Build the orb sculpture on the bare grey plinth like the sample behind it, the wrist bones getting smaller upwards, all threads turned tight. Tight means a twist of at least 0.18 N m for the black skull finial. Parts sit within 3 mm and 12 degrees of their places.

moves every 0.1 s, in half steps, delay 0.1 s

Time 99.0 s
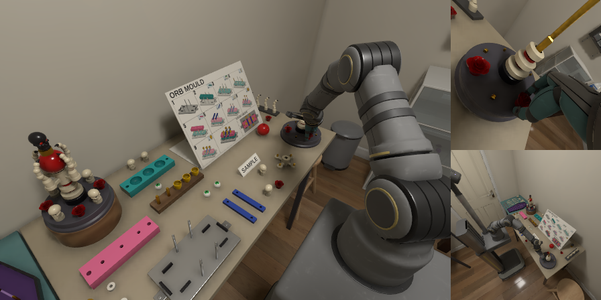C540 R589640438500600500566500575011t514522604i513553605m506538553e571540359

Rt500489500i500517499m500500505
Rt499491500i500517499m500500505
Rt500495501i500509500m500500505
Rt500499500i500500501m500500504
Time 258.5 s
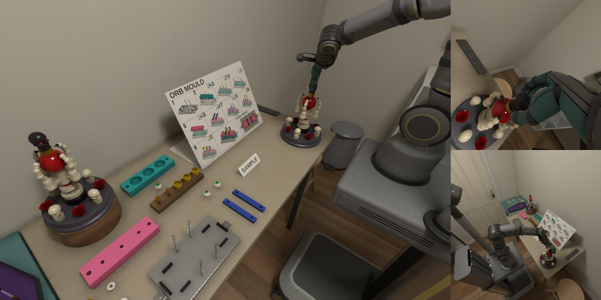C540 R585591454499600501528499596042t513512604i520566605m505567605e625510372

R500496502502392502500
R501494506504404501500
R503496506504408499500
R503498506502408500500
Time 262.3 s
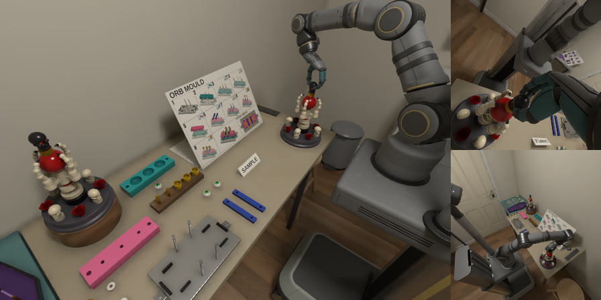C540 R586590455500600500541500409027t513520604i520559605m505560604e613530412

R502498500500626500500
R502498500500642500500
R502498500500648500500
R502498500500650500500
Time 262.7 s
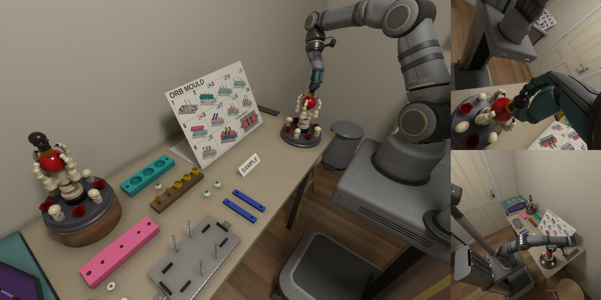C540 R586590455500600500484500401027t513520604i520559605m505560605e618527411

R502498500500650502500
R500498498500650502500
R500498498500650502500
R500498500500650500500
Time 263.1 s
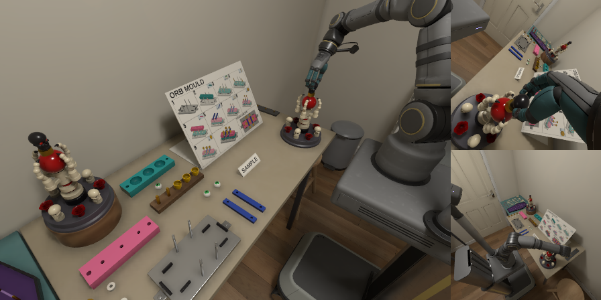C540 R586590454500600500417501444027t513520604i520559605m505560605e624518400

R500500500500650500500
R500500500500650500500
R500500500500648500500
R500500500500640500500
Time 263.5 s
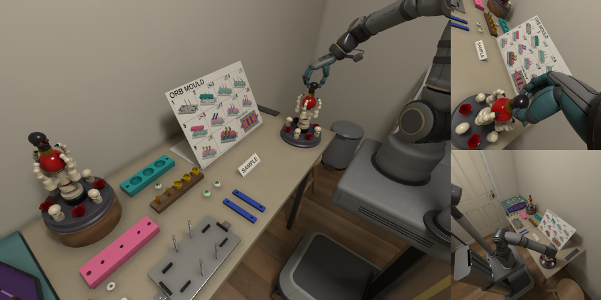C540 R586591454501600500402501522027t513519604i520559605m505559605e626511382

R500498500500630500500
R500498502502616502500e484500436
R498498502502606502500
R498500502504600499500
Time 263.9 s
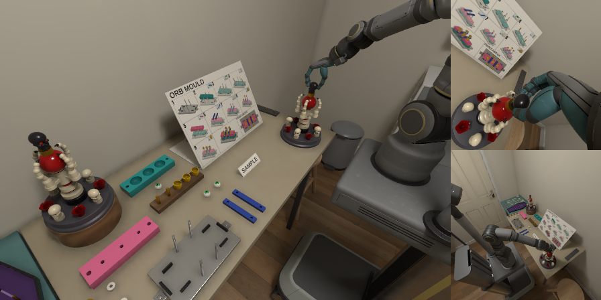C540 R586591453501600498442502581027t513520604i520560605m505560605e627510367

R498500502502598500500
R499500504502602500500
R499500504500606500500e446508506
R499498504502610500500
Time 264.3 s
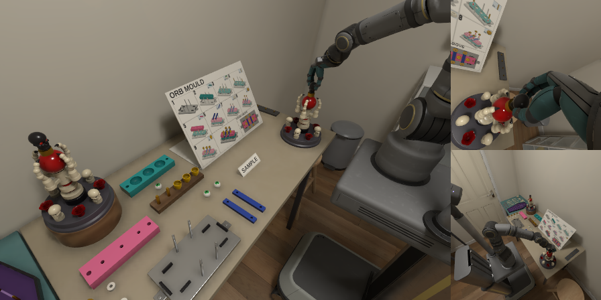C540 R586591453500600499491501600027t513520604i520560605m505560605e620511363

R501496504502610500500e426516519
R501496504502610502500
R501498504502612502500
R501500504500622502500
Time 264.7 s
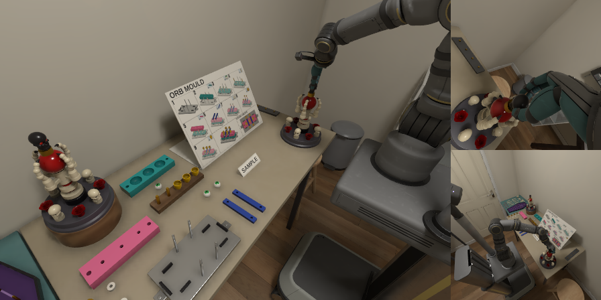C540 R586590454500600500548500588028t513519604i520559605m505560605e609513365

R499500504498634500500
R498502502498644500500
R498502502498648502500e403590594
R500500502498650502500
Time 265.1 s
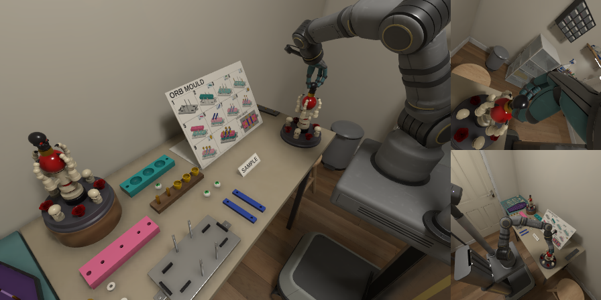C540 R586590454501600501593499537028t513518604i520558605m505559605e588524370

R501500504500646502500
R500500502498632500500e486562603
R500500502498608500500
R500498502498570502500
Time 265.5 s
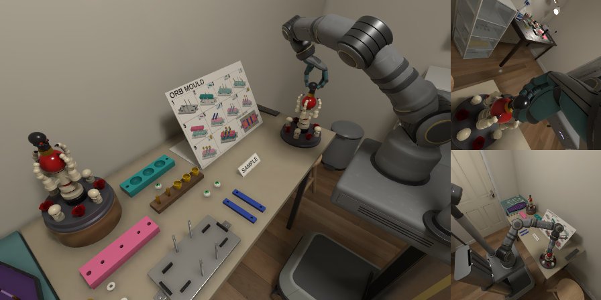C540 R586591454501600500592500460027t512519604i520558605m505559605e579537386

hold
R500498500500514502500
hold
hold
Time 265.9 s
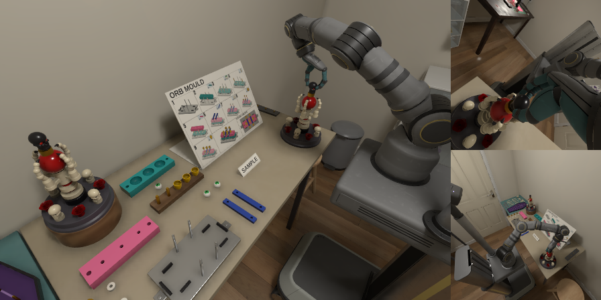C540 R586591454501600499575499434027t512519604i520558605m505559605e580540394

Ri500496499m500496499
Rt501506499i500498499m500498499
R500498500502496502500t500499500i500501500m500501500
R500498500502494502500
R498498500500492502500t500499500i500502500m500502500
